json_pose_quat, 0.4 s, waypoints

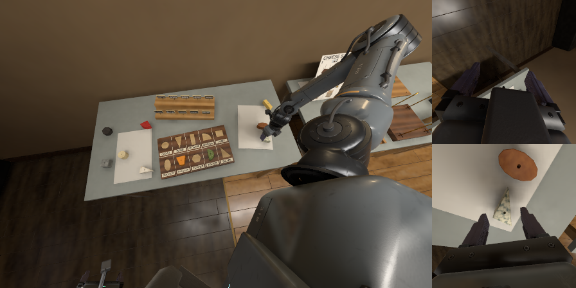R 101 -524 66, 0 0 -100, -50 -87 0, 64. L 409 373 215, 49 17 -85, 83 22 52, 94. Base. Head -60 69. Camera 188 -49 865, 18 -32 -93, -87 -50 0
{"right": {"position": [0.101, -0.524, 0.066], "rotation": [0.000, -0.966, 0.257, 0.000], "gripper": 0.064}, "left": {"position": [0.409, 0.373, 0.215], "rotation": [0.151, 0.584, 0.765, 0.226], "gripper": 0.094}, "base": [0.000, 0.000, 0.000], "head": [-1.048, 1.198]}

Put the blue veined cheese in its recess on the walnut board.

{"right": {"position": [0.102, -0.517, 0.043], "rotation": [0.001, -0.958, 0.288, 0.000]}}
